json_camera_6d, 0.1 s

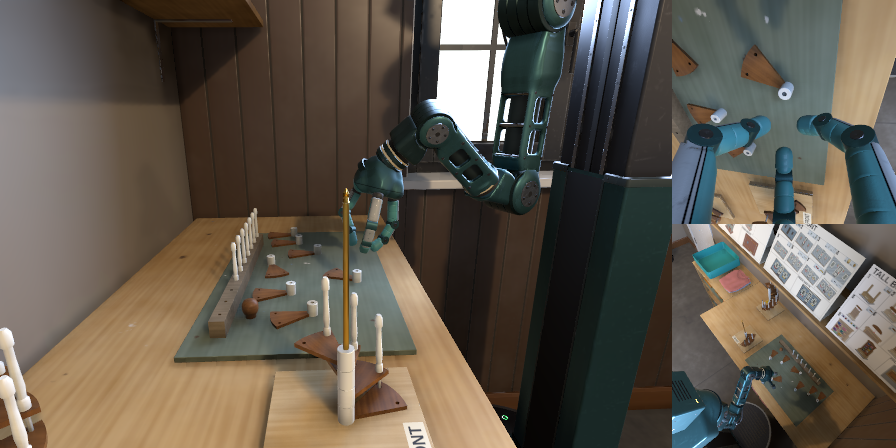R 54 35 729, -22 96 16, 83 27 -49, 31, tips 0 -24 152, 20 12 152, -21 12 152. Base. Camera 337, -1 -96 -28
{"arm": {"position": [0.054, 0.035, 0.729], "rotation": [0.511, -0.026, 0.859, 0.832, 0.266, -0.487], "gripper": 0.031, "thumb": [0.000, -0.024, 0.152], "index": [0.020, 0.012, 0.152], "middle": [-0.021, 0.012, 0.152]}, "base": [0.000, 0.000, 0.000]}

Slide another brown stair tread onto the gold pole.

{"arm": {"position": [0.044, 0.050, 0.749], "rotation": [0.602, -0.013, 0.798, 0.764, 0.300, -0.572], "gripper": 0.031, "thumb": [0.000, -0.024, 0.152], "index": [0.020, 0.012, 0.152], "middle": [-0.021, 0.012, 0.152]}, "base": [0.000, 0.000, 0.000]}
